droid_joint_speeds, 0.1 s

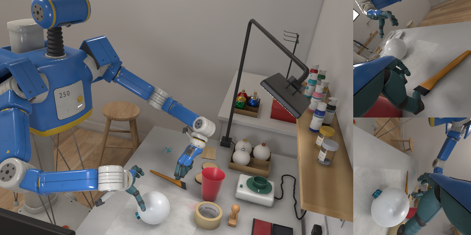R joints 39 41 -18 81 -79 85 63, 613 -155 130, 48 45 -76, -64 77 5, 96, tips 15 -37 106, 21 130 107, 4 130 108. L joints 53 34 -37 65 88 -79 -65, 630 110 50, 0 0 -100, 1 100 0, 30, tips 16 -16 107, 16 -78 108, 6 -44 75. Torso joints 535. Base. Camera 1113 -964 923, -40 79 -46, 86 50 11

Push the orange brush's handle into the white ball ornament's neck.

[0.03, -0.15, -0.12, -0.26, -0.09, -0.10, -0.20, 0.00, 0.000, 0.000, 0.000, 0.000, 0.000, 0.000, 0.000, 0.000, 0.000, -0.09, -0.09, -0.05, -0.10, -0.04, 0.06, -0.13, 0.69, 0.000, 0.000, 0.000, 0.000, 0.000, 0.000, 0.000, 0.000, 0.000, 0.001, 0.000, 0.000, 0.00]
